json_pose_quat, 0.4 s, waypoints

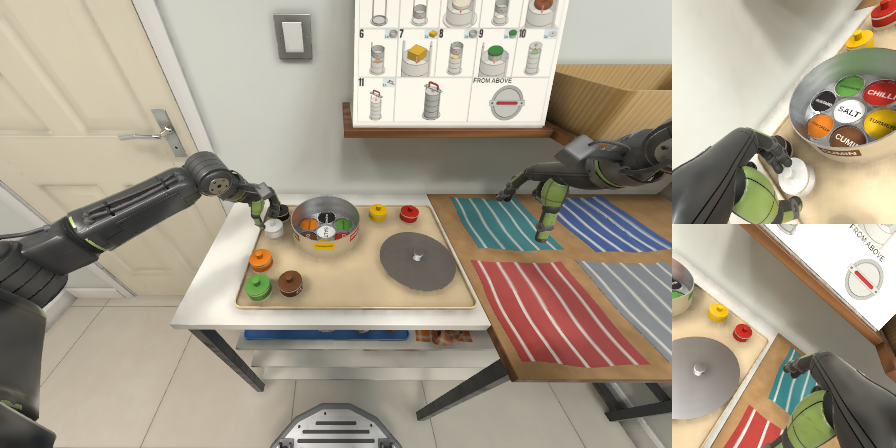R 436 -361 1000, 0 0 -100, 100 0 0, 96, tips 15 -12 123, 23 106 124, 6 106 125, -10 40 66, -21 39 60. L 565 189 869, -1 1 -100, -94 34 2, 36, tips 15 -21 124, 23 -72 125, 6 -72 125, -10 -40 66, -22 -39 60. Base. Head 0 43. Camera 105 -1 1285, 73 0 -68, 0 -100 0
{"right": {"position": [0.436, -0.361, 1.000], "rotation": [0.001, -0.707, -0.707, 0.000], "gripper": 0.096, "thumb": [0.015, -0.012, 0.123], "index": [0.023, 0.106, 0.124], "middle": [0.006, 0.106, 0.125], "ring": [-0.010, 0.040, 0.066], "little": [-0.021, 0.039, 0.060]}, "left": {"position": [0.565, 0.189, 0.869], "rotation": [0.002, 0.573, -0.819, -0.008], "gripper": 0.036, "thumb": [0.015, -0.021, 0.124], "index": [0.023, -0.072, 0.125], "middle": [0.006, -0.072, 0.125], "ring": [-0.010, -0.040, 0.066], "little": [-0.022, -0.039, 0.060]}, "base": [0.000, 0.000, 0.000], "head": [0.000, 0.752]}

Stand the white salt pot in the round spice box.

{"left": {"position": [0.589, 0.193, 0.861], "middle": [0.006, -0.072, 0.126], "ring": [-0.011, -0.040, 0.066], "little": [-0.021, -0.039, 0.060]}}
